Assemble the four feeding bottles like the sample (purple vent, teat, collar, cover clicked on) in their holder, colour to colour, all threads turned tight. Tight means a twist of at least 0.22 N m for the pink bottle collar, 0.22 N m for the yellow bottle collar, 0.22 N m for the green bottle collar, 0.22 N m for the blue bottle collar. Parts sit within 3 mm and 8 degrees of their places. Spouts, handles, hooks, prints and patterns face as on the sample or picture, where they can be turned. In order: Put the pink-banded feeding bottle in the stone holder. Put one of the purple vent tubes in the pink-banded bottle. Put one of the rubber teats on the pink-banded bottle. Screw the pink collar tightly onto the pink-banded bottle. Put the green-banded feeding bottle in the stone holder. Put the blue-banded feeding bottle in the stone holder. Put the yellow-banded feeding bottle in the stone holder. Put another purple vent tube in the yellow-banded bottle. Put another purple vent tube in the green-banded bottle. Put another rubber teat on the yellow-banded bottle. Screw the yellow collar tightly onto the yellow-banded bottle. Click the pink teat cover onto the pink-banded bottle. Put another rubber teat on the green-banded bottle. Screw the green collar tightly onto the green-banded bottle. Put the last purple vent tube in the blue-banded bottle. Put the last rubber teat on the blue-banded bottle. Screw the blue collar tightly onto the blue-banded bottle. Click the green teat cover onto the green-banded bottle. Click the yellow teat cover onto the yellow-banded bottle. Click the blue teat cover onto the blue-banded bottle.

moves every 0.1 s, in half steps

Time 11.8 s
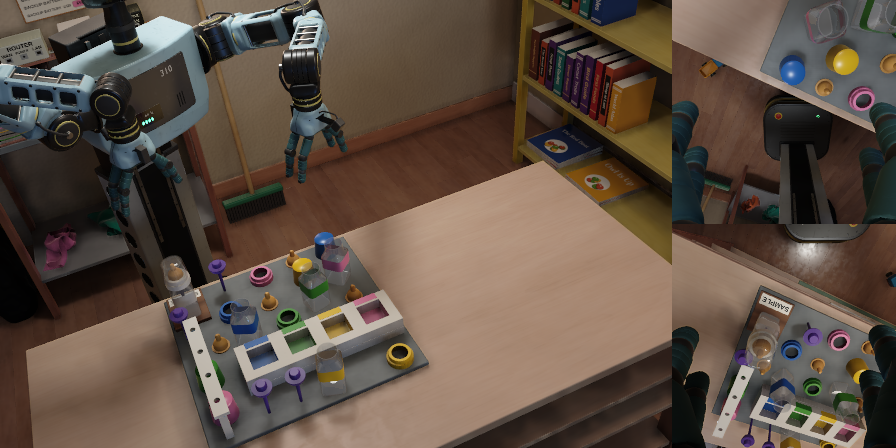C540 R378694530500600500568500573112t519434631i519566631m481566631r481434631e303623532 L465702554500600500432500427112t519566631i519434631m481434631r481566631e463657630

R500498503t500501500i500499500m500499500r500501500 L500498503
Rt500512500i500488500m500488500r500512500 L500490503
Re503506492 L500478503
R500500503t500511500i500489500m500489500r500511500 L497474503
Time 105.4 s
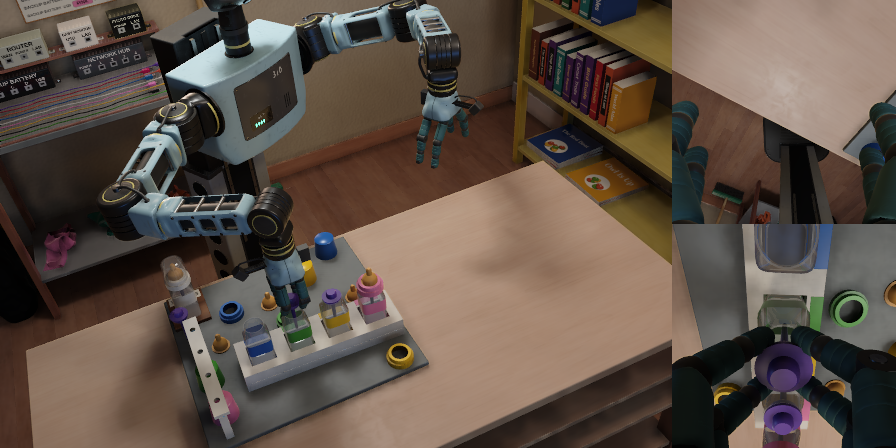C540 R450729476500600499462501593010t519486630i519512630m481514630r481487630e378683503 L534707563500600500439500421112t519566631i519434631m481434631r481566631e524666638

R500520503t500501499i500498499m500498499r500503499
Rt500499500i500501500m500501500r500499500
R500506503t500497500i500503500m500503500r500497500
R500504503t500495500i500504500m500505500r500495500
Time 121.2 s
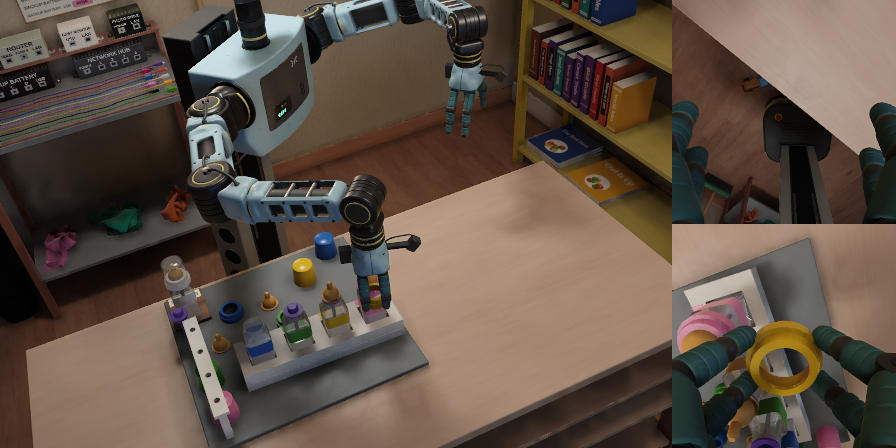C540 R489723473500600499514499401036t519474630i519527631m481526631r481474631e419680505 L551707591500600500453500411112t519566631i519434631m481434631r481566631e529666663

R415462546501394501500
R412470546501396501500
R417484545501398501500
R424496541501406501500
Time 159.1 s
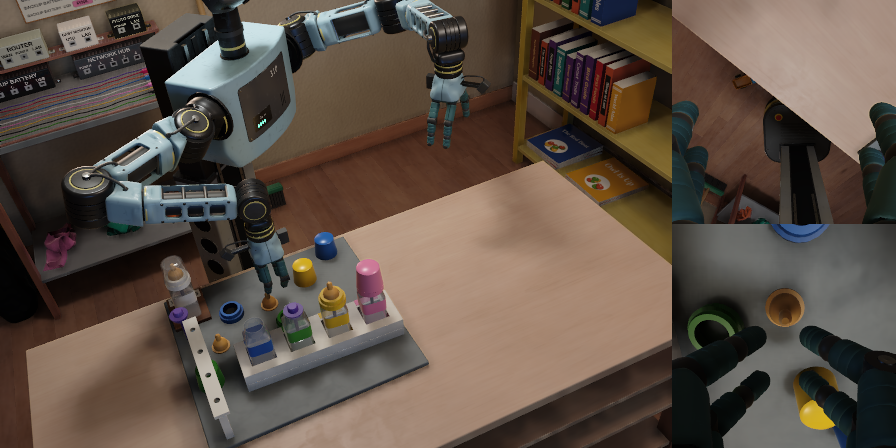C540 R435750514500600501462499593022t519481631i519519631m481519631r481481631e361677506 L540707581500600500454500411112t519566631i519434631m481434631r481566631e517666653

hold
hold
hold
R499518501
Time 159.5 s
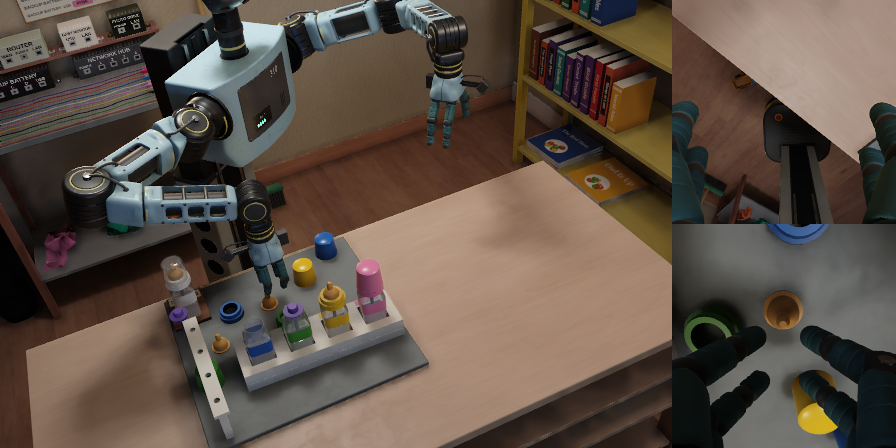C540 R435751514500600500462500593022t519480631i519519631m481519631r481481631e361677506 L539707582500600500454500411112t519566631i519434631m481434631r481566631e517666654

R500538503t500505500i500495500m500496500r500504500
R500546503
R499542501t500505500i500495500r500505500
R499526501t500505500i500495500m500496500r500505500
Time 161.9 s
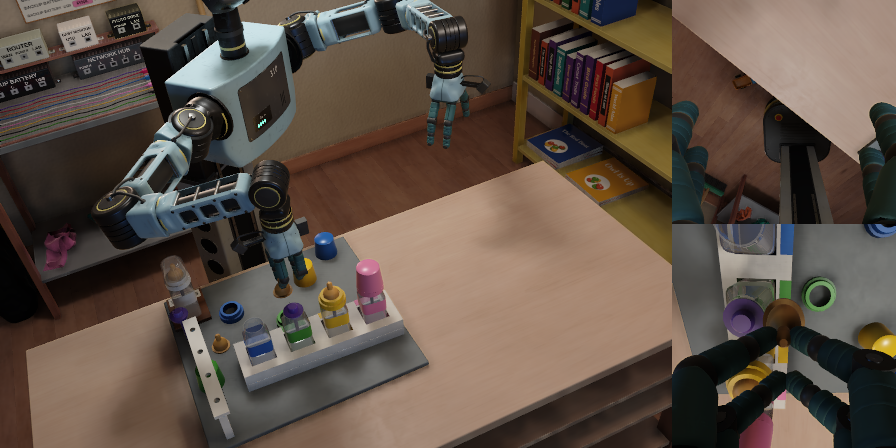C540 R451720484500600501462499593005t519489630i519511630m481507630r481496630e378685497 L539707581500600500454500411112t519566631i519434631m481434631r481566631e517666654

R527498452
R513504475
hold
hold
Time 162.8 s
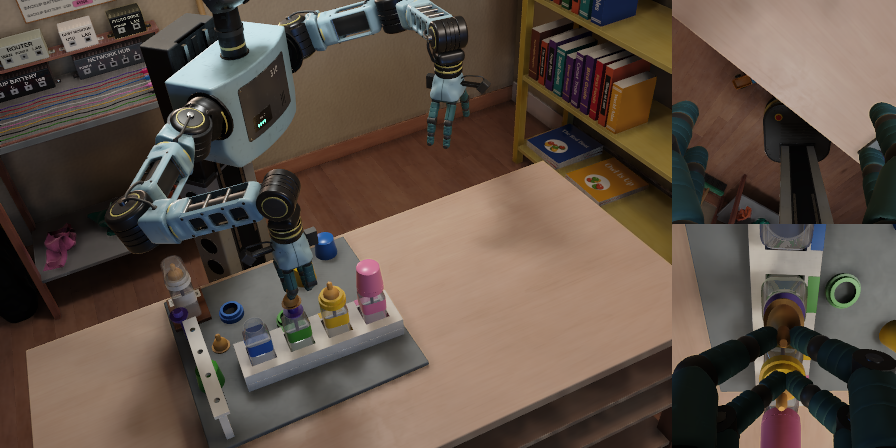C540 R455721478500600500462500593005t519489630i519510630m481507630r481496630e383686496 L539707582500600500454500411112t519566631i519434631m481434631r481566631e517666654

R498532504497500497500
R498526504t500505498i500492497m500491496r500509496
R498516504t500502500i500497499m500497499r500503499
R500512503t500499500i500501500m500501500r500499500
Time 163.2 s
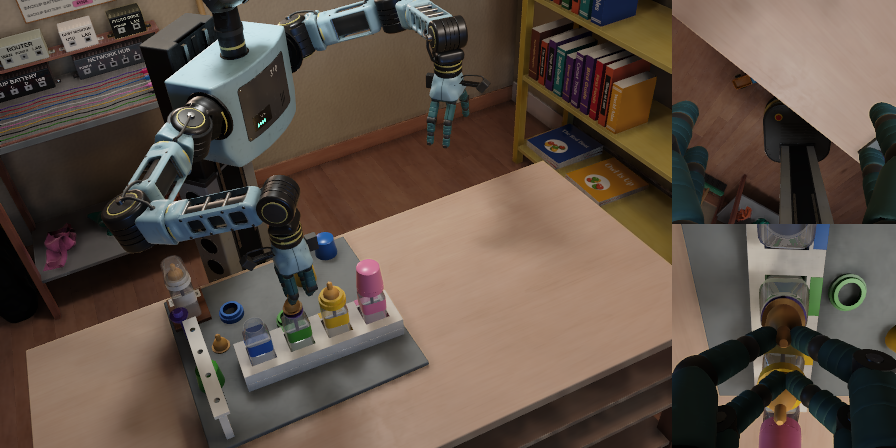C540 R454725478501600499462501593006t519489631i519511630m481508630r481495631e381686497 L539707582500600500454500411112t519566631i519434631m481434631r481566631e517666654

Rt500497500i500503500m500503500r500497500
Rt500495500i500505500m500505500r500495500
Rt500493500i500507500m500508500r500489500
Rt500496500
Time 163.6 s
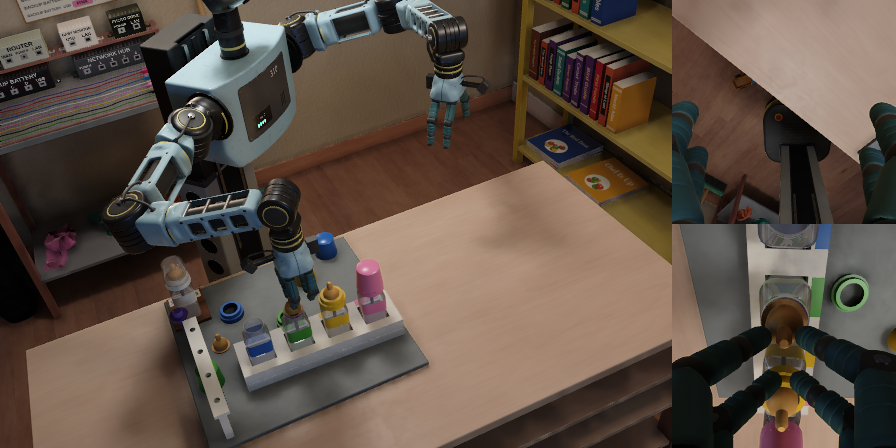C540 R455726478501600499462501593017t519483631i519517631m481513631r481488631e381687497 L539707581500600500454500411112t519566631i519434631m481434631r481566631e517666654

Ri500502500
Rm500503500r500496500
hold
hold
hold
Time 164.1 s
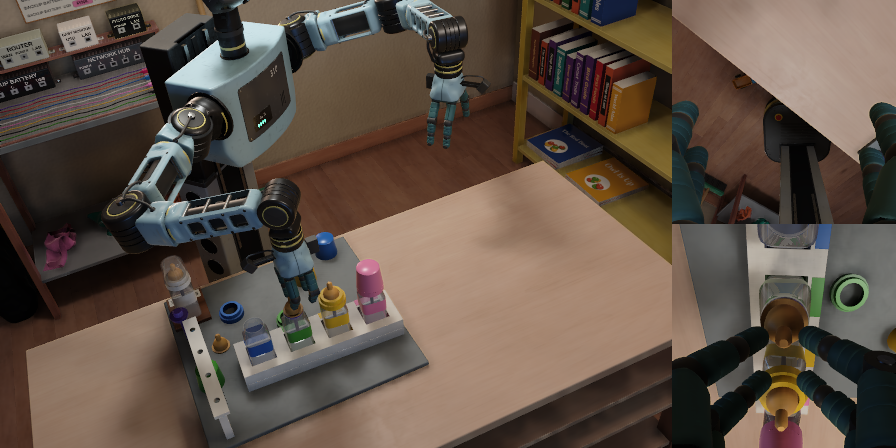C540 R455726478501600499462501593019t519482630i519518631m481517631r481483631e381687497 L539707581500600500454500411112t519566631i519434631m481434631r481566631e517666654

R495468510500512500500
R488442519500528500500t500493500i500507500m500507500r500493500
R472440547500552500500t500482500i500518500m500518500r500482500
R453464574500574500500
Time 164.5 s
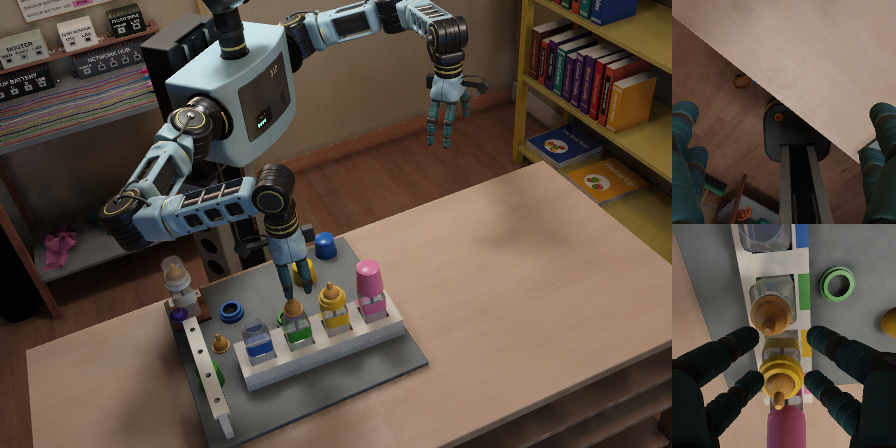C540 R452719482501600499478501598039t519472631i519527631m481526631r481473631e380685497 L540707581500600500454500411112t519566631i519434631m481434631r481566631e517666654

R444510590500590500500t500489500i500512500
R443554592501598501500m500506500
R453592577503600500500
R464618559504602502500
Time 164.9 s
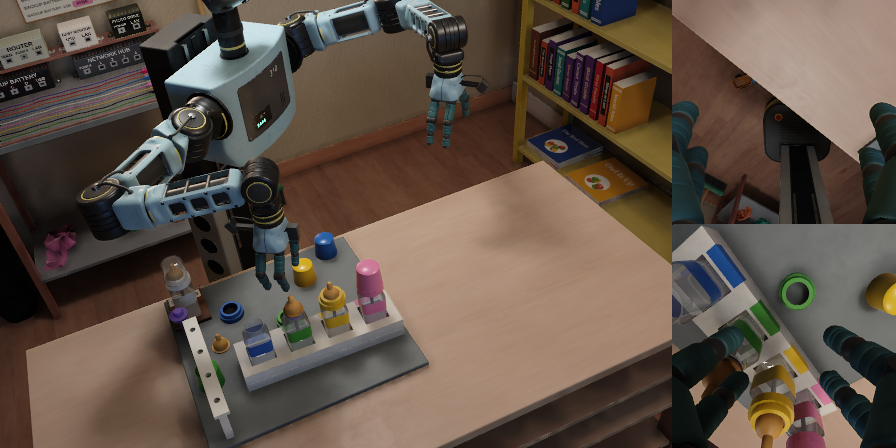C540 R444727494500600498530502595053t519465631i519535631m481535631r481465631e369681501 L539707582500600500454500411112t519566631i519434631m481434631r481566631e517666654

R477632540503602500500
R484636525503600500500
R491624514501590499500
R494606508501576499500
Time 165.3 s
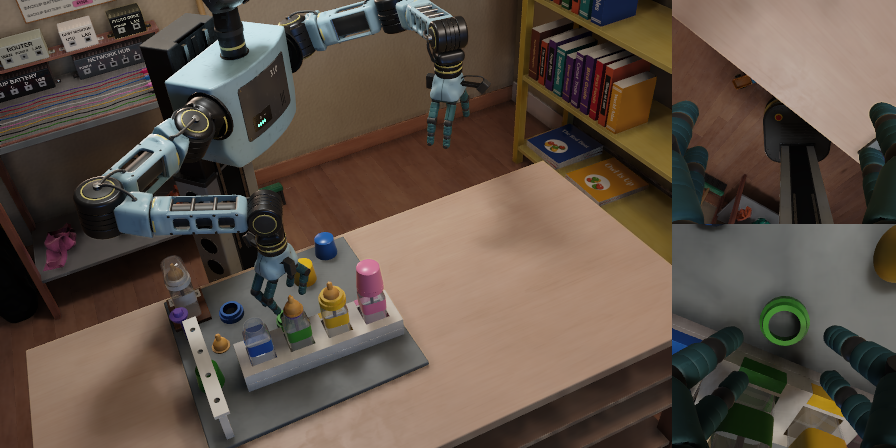C540 R442748498499600499574501568053t519465631i519535631m481535631r481465631e367681502 L539707582500600500454500411112t519566631i519434631m481434631r481566631e517666654

R497570505501552499500
R498538504
hold
hold
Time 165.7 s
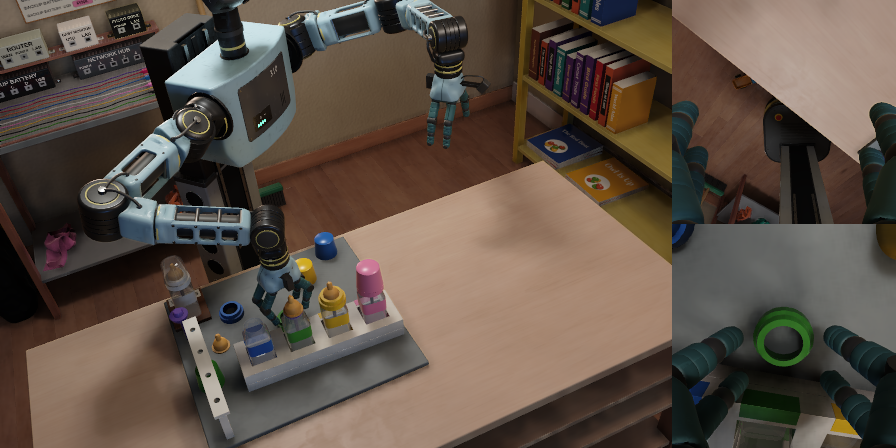C540 R442755498500600500584500554053t519465631i519535631m481535631r481465631e368682502 L539707582500600500454500411112t519566631i519434631m481434631r481566631e517666654

hold
hold
R497522503
R497542503t500505500i500495500m500495500r500505500
R497552503500502500500
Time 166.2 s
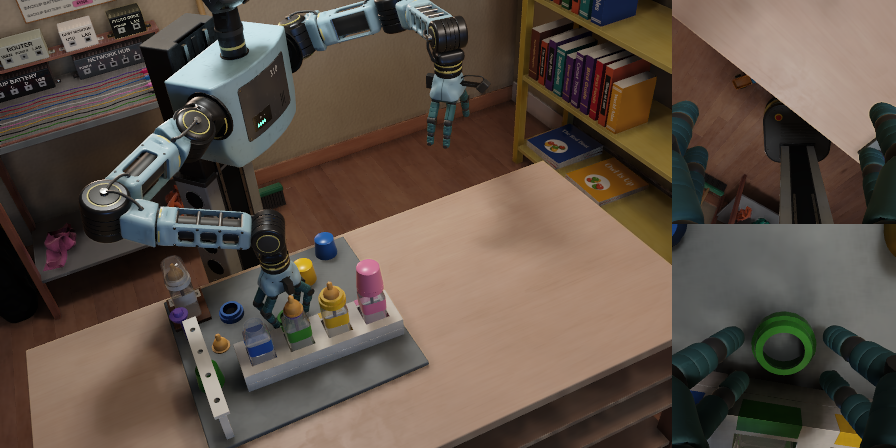C540 R442759498500600500584500554050t519467631i519533631m481534631r481466631e368683501 L539707582500600500454500411112t519566631i519434631m481434631r481566631e517666654

R499546501m500495500r500505500
R499530501t500505500i500495500m500495500r500505500
Ri500495500m500495500r500505500
Rt500504500i500495500m500495500r500505500
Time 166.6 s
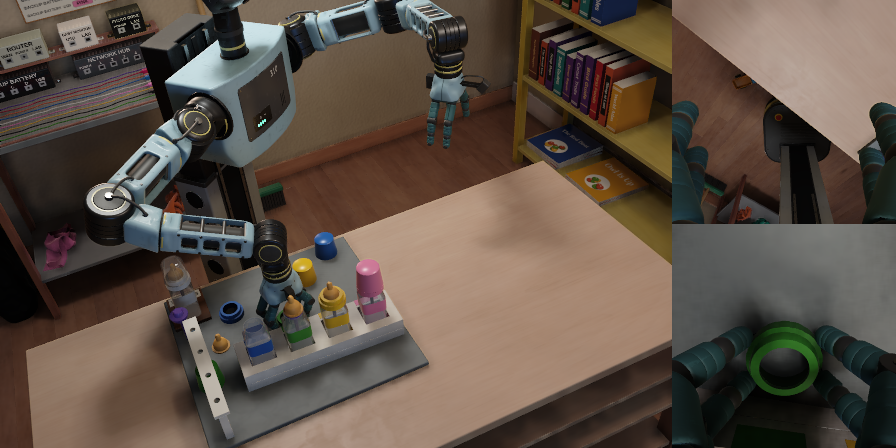C540 R442764498500600500585500553040t519472631i519528631m481529631r481471631e369684501 L539707582500600500454500411112t519566631i519434631m481434631r481566631e517666654

Rt500499500i500501500m500501500r500505500
Rt500504500i500494499m500493499r500507499
Rt500509498i500486496m500485496r500514496
Rt500514497i500479494m500478494r500520494
Rm500480494r500520494
R500496503
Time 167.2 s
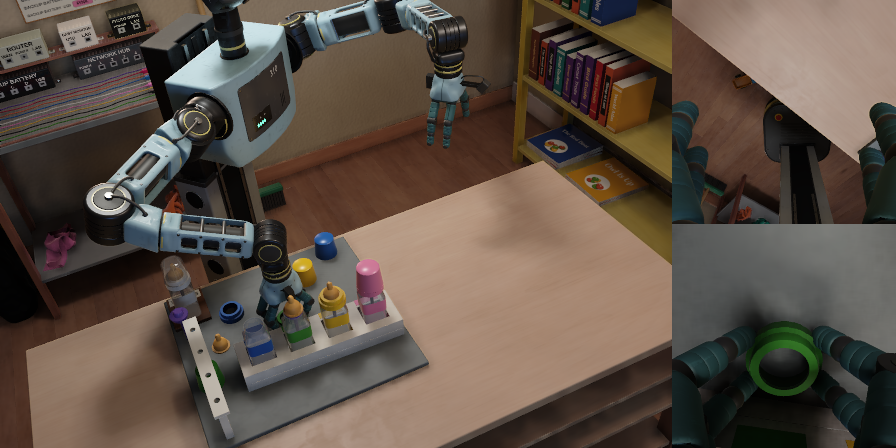C540 R442764498500600500585500553036t519474631i519526630m481527631r481473631e369684501 L539707582500600500454500411112t519566631i519434631m481434631r481566631e517666654

R500474503
R500444503
R500404503
R500372503
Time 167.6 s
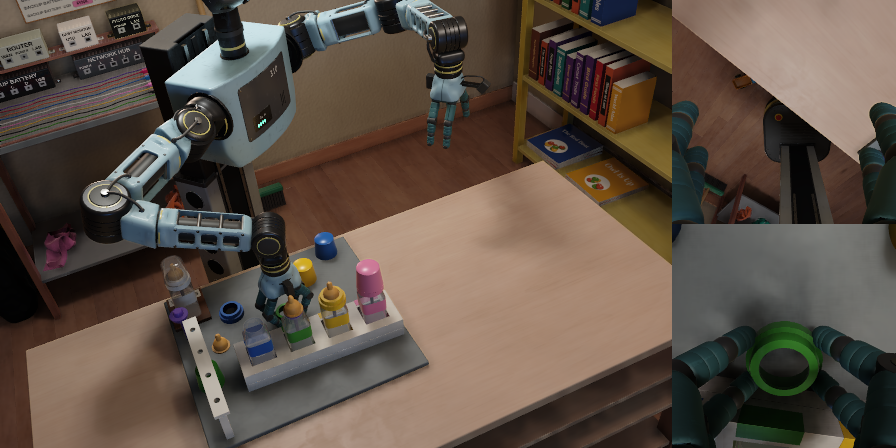C540 R442757498500600500585500553036t519474631i519526630m481527631r481474631e368682501 L539707581500600500454500411112t519566631i519434631m481434631r481566631e517666654

R500348503
R500342503500496500500
R499362501500476500500
R497394503500452500500
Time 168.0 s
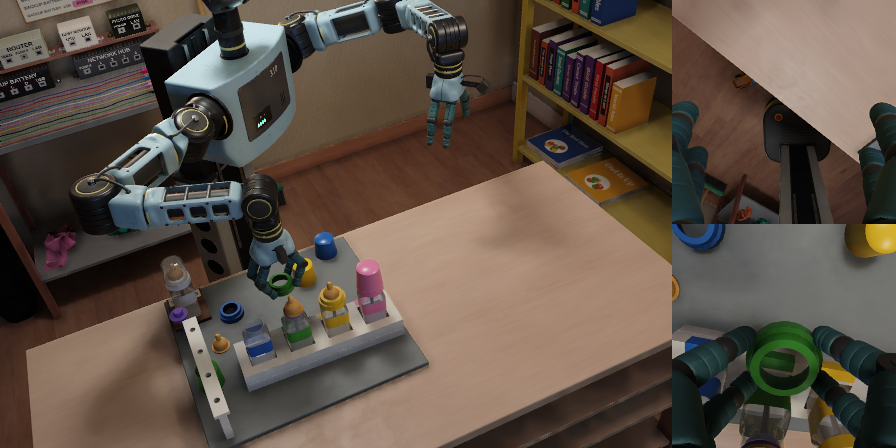C540 R442734498500600500583500556036t519474631i519526630m481527631r481474631e365679503 L539707582500600500454500411112t519566631i519434631m481434631r481566631e517666654

R499428501500428500500
R500454500500410500500
R501468499500400500500
R500476497499396501500
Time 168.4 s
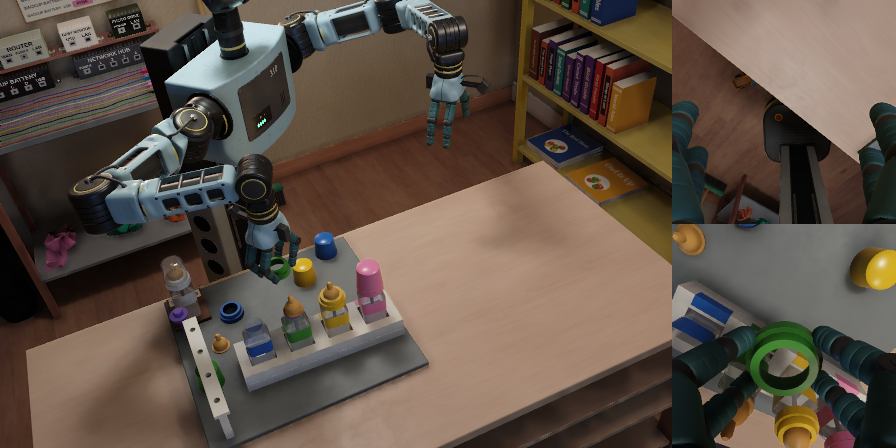C540 R442725498501600500552500585036t519474631i519526630m481527631r481474631e366679503 L539707582500600500454500411112t519566631i519434631m481434631r481566631e517666654

R502478496499394501500
R502480496499394501500
R502482493500394500500
R503484492500394500500
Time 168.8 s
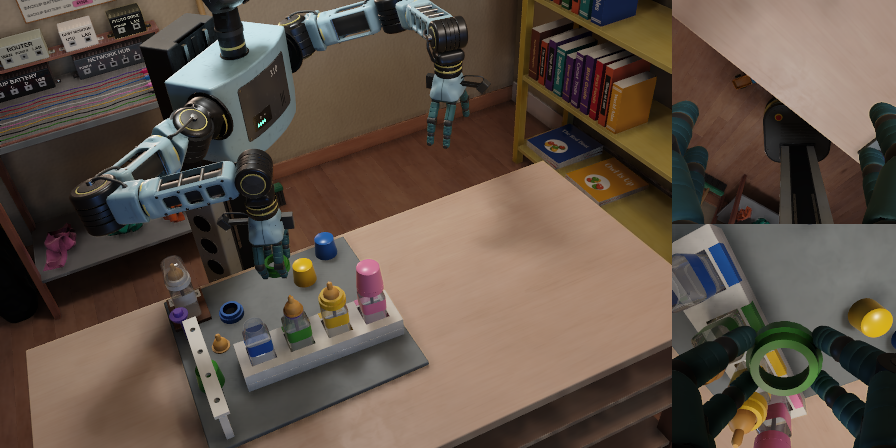C540 R443721496500600500497500600036t519474631i519526630m481527631r481474631e367679502 L539707582500600500454500411112t519566631i519434631m481434631r481566631e517666654

R503486489500392500500
R503486489500392500500
R505488488500394500500
R505488488499394499500
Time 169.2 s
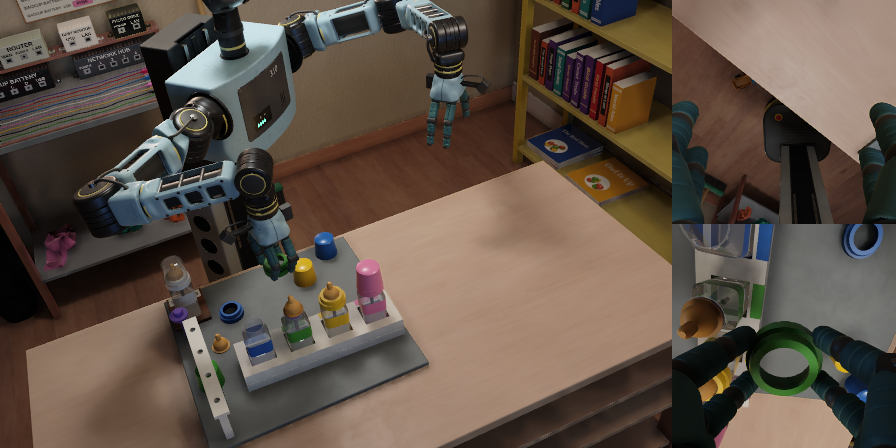C540 R443719494500600500443500582036t519474631i519526630m481527631r481474631e368680501 L539707582500600500454500411112t519566631i519434631m481434631r481566631e517666654

R506490486499394499500
R505492485499394499500
R505494485500394500500
R507496483500394500500
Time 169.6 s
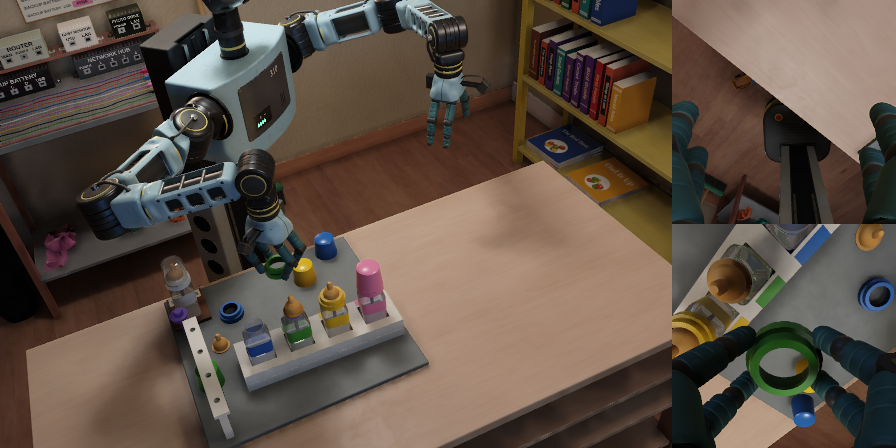C540 R444718492500600501407500537036t519474631i519526630m481527631r481474631e370681501 L539707582500600500454500411112t519566631i519434631m481434631r481566631e517666654

R507498483499392499500
R507498483499392499500
R505498485499392499500
R505498485499394499500
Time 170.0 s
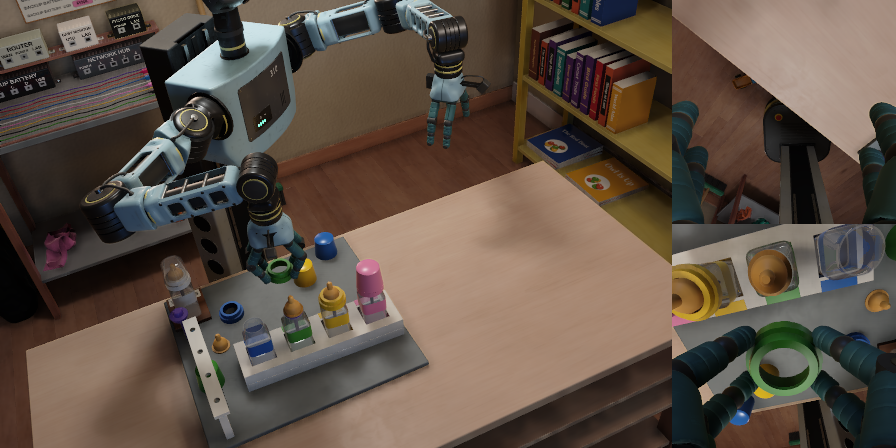C540 R446718489500600501402501480036t519474631i519526630m481527631r481474631e372682500 L539707582500600500454500411112t519566631i519434631m481434631r481566631e517666654

R507498483499394499500
R507498483497394500500
R507498483499394501500
R507500483500392500500
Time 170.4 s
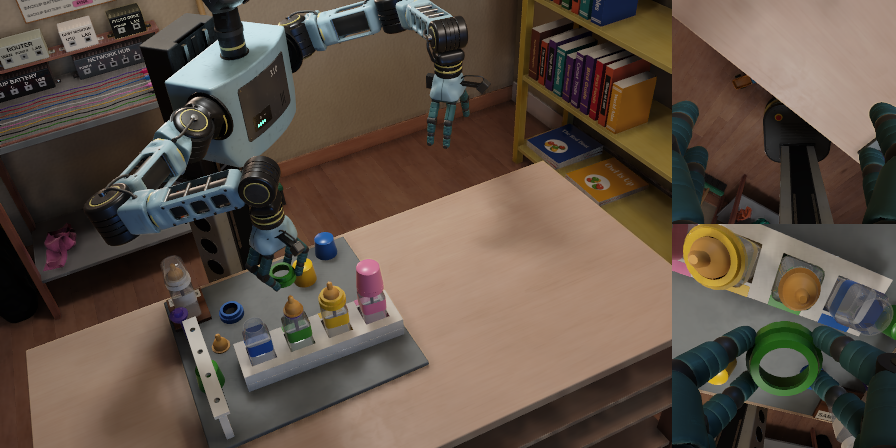C540 R447718486500600500429500430036t519474631i519526630m481527631r481474631e374683499 L539707582500600500454500411112t519566631i519434631m481434631r481566631e517666654

R507500483500392500500e514502495 Le499500496
R505500485500392500500
R505498485499394499500
R505498485500394500500
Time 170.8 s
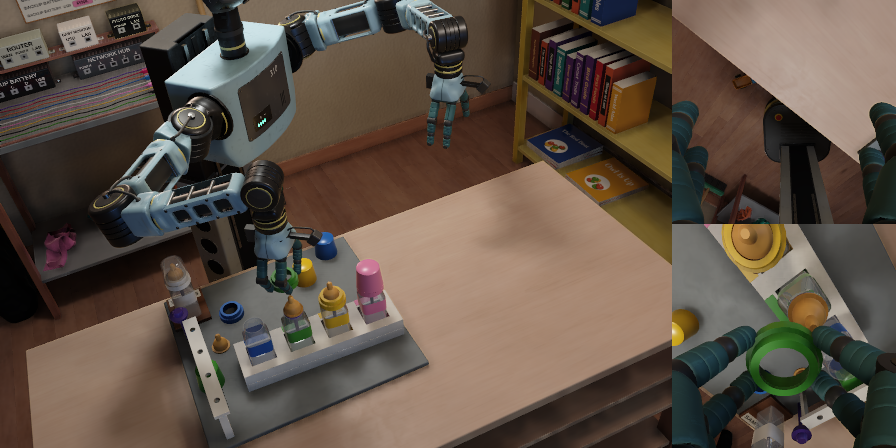C540 R448718483500600501480501402036t519474631i519526630m481527631r481474631e376684498 L539707582500600500454500411112t519566631i519434631m481434631r481566631e517666654

R507498483500394500500
R507500483500394500500
R507500483499394499500
R507500483499392499500
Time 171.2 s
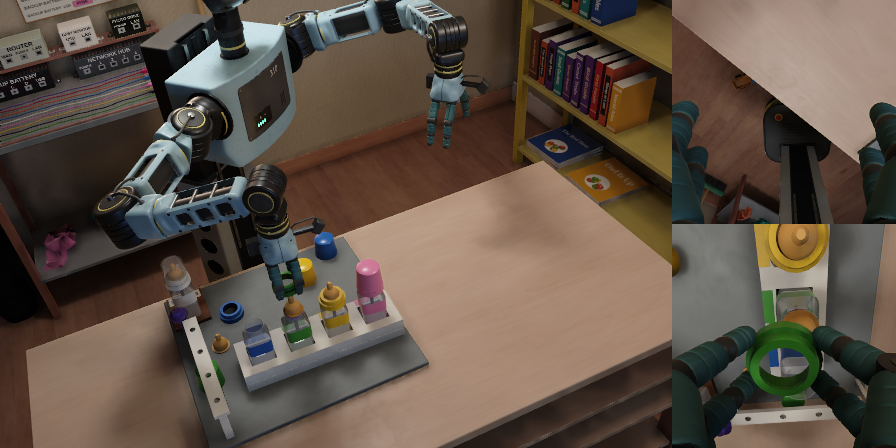C540 R449719479499600501536501407036t519474631i519526630m481527631r481474631e378684498 L539707582500600500454500411112t519566631i519434631m481434631r481566631e517666654

R507498483499392499500
R505498485499398501500
R505498490499426501500
hold
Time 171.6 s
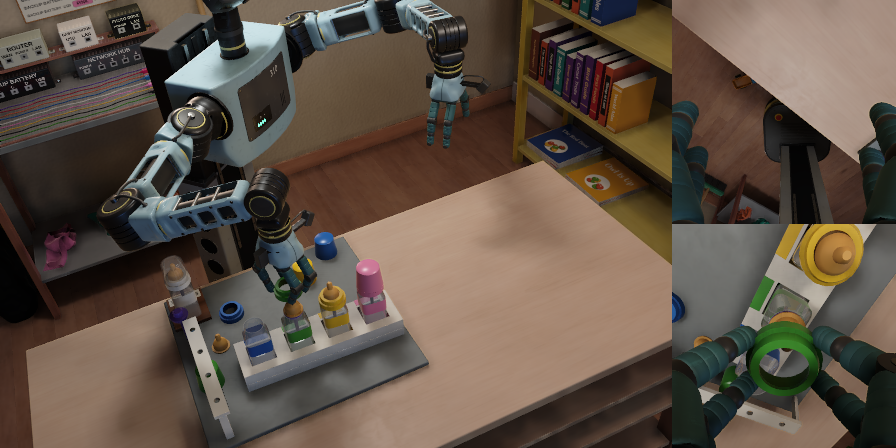C540 R450719477499600500579501439036t519474631i519526630m481527631r481474631e380685497 L539707582500600500454500411112t519566631i519434631m481434631r481566631e517666654

R500498500500482500500
hold
hold
hold
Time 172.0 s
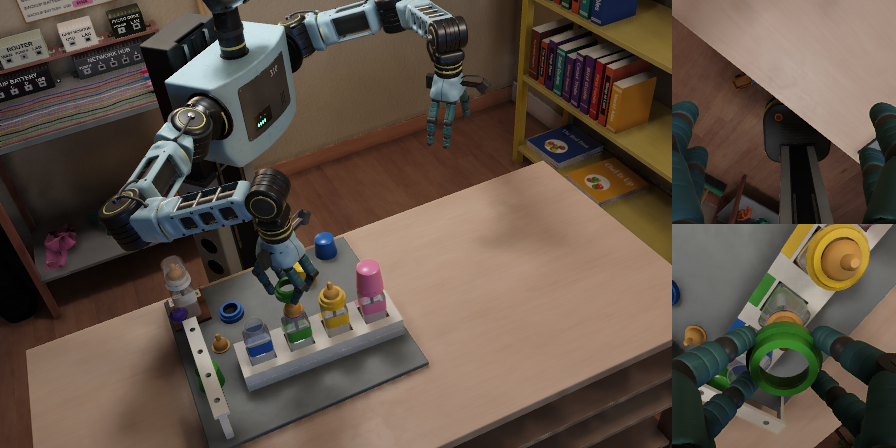C540 R450719476499600500584501445036t519474631i519526630m481527631r481474631e380685497 L539707582500600500454500411112t519566631i519434631m481434631r481566631e517666654

R498518504500488500500
R498540504500476500500
R498556504500466500500
R498560504500464500500
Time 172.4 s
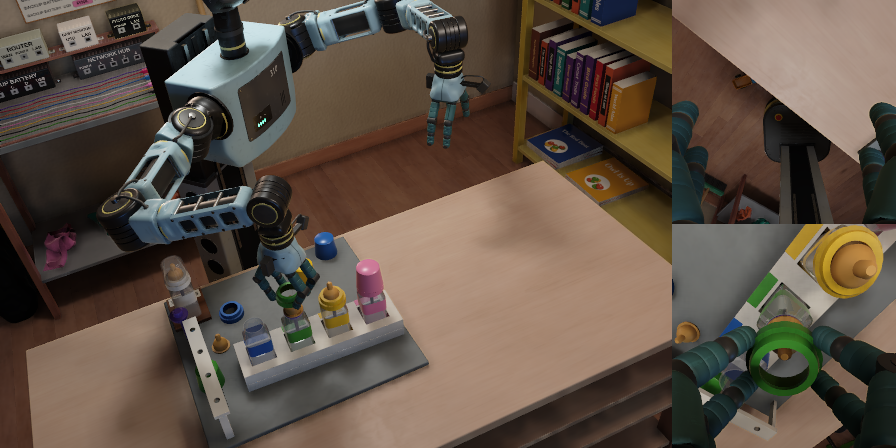C540 R450723476499600500589501454036t519474631i519526630m481527631r481474631e379686497 L539707582500600500454500411112t519566631i519434631m481434631r481566631e517666654

R498554504500472500500
R499546501
R499534501
R500524503
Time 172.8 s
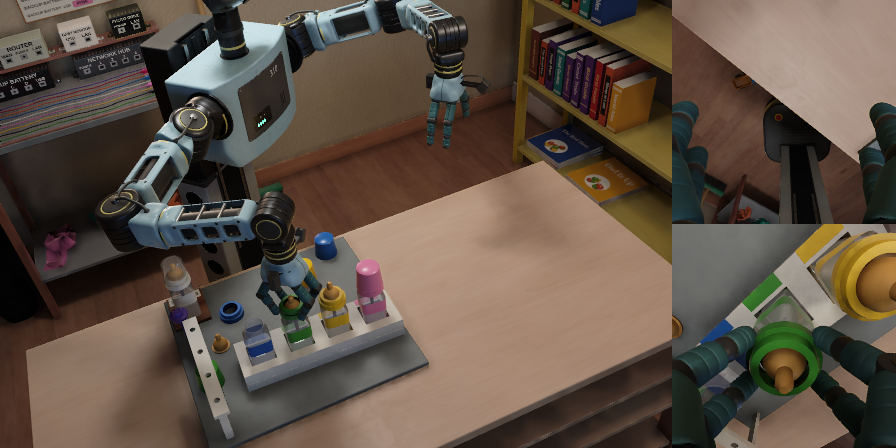C540 R450731476499600500594501465036t519474631i519526630m481527631r481474631e378686498 L539707582500600500454500411112t519566631i519434631m481434631r481566631e517666654

R498514504
hold
hold
hold
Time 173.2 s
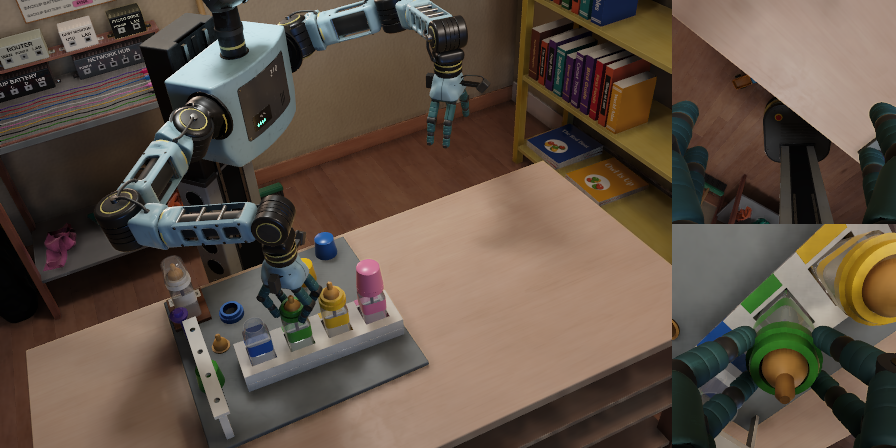C540 R450733476499600500594501465036t519474631i519526630m481527631r481474631e377686498 L539707582500600500454500411112t519566631i519434631m481434631r481566631e517666654

R500504503500548500500
R500504503500598500500
R500504503500638500500
R500504503500654500500
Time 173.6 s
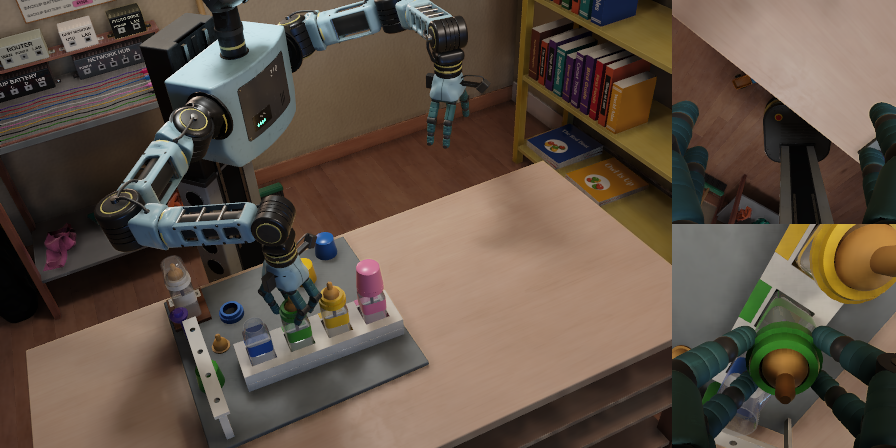C540 R450733476499600500574501432036t519474631i519526630m481527631r481474631e377686498 L539707582500600500454500411112t519566631i519434631m481434631r481566631e517666654

R500504503500660500500t499512496i501482495m501482495r501519494
R499504501500664500500
R499504501500664500500
R499504501500664500500
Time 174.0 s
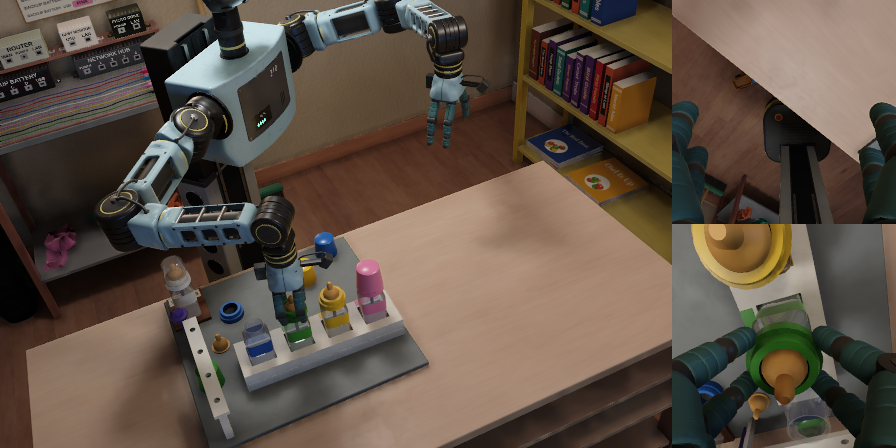C540 R450733476500600501496501400036t518474630i519526630m481527631r481474631e377686498 L539707582500600500454500411112t519566631i519434631m481434631r481566631e517666654

R500504503500664500500
R500504503500664500500
R500504503500664500500
R500504503500664500500
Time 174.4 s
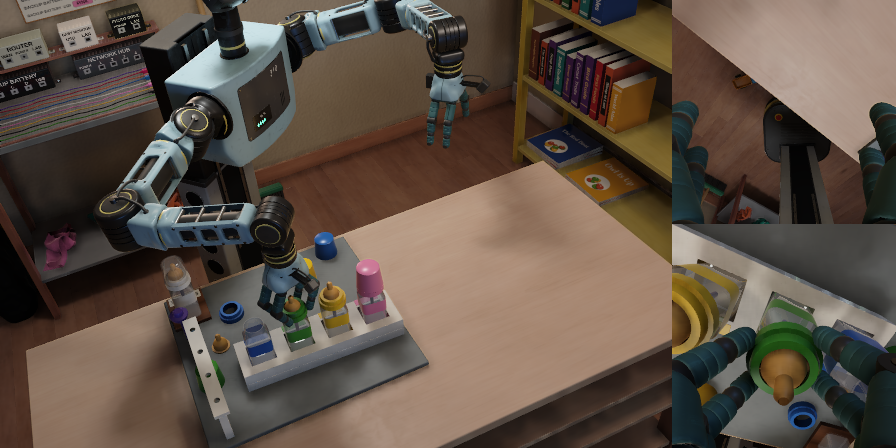C540 R450733476500600500421501439036t518474630i519526630m481527631r481474631e377686498 L539707582500600500454500411112t519566631i519434631m481434631r481566631e517666654

R500504503500664500500
R500504503500664500500
R500504503500664500500
R500504503500664500500
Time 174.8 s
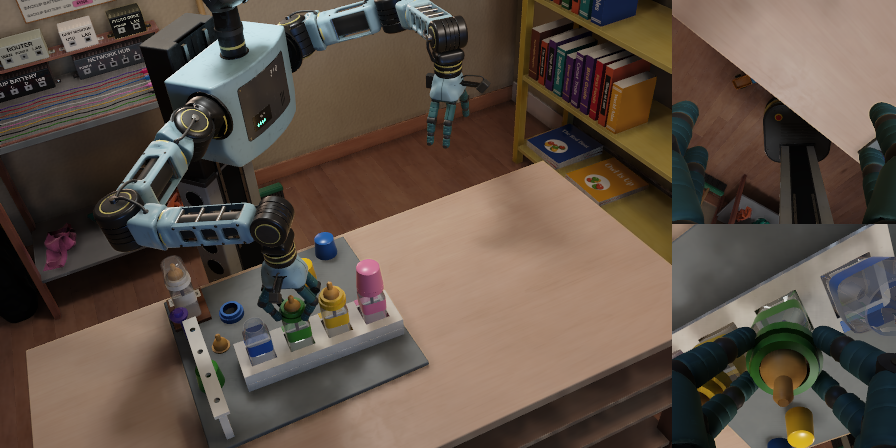C540 R450733476500600500403500523036t518474630i519526630m481527631r481474631e377686498 L539707582500600500454500411112t519566631i519434631m481434631r481566631e517666654

R500504503500664500500
R500504503500664500500
R500504503500666500500
R500504503500666500500e501496499 Le499500499
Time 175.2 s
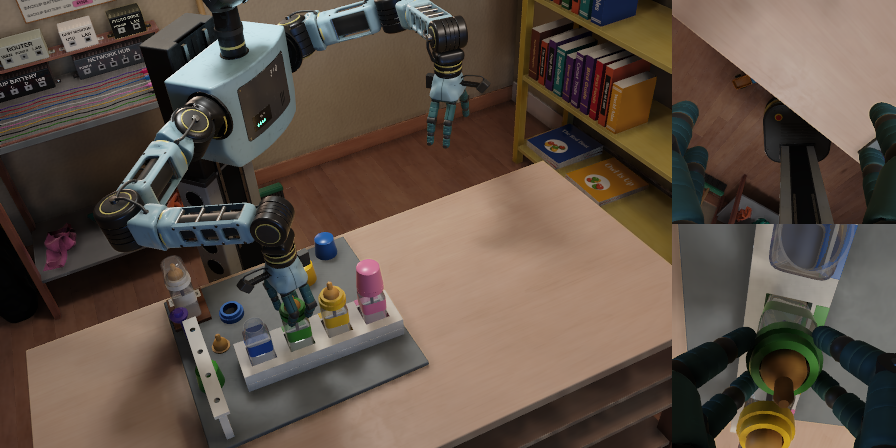C540 R450733476500600500456500590036t518474630i519526630m481527631r481474631e377687498 L539707582500600500454500411112t519566631i519434631m481434631r481566631e517666654

R500504503500664500500
R500504503500664500500
R500504503500664500500
R500504503500664500500
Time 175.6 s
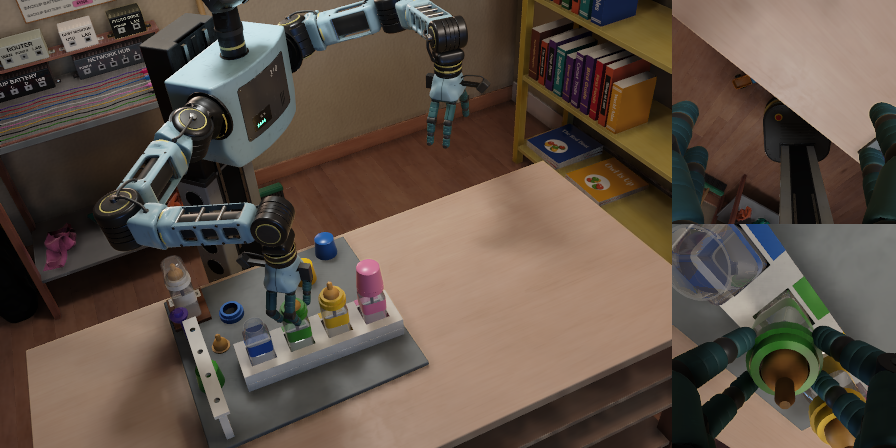C540 R450733476500600500541500591036t518474630i519526630m481527631r481474631e377686498 L539707582500600500454500411112t519566631i519434631m481434631r481566631e517666654

R500504503500664500500
R500504503500660500500
R500504503500638500500
R499502501500608500500t500509498i501486496m501486496r501514496
